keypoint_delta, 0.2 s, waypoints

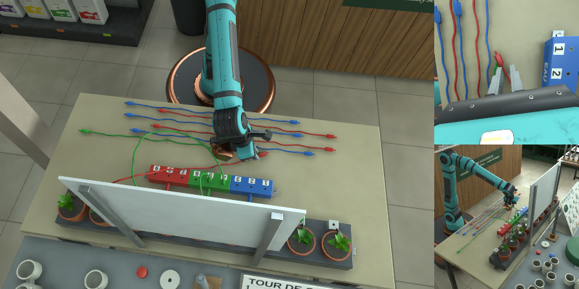R 107 982 506, 39 92 2, 6 0 -100, 16. Camera 1023, -2 87 48, 100 2 0

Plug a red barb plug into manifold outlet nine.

R497523501497501497496501497
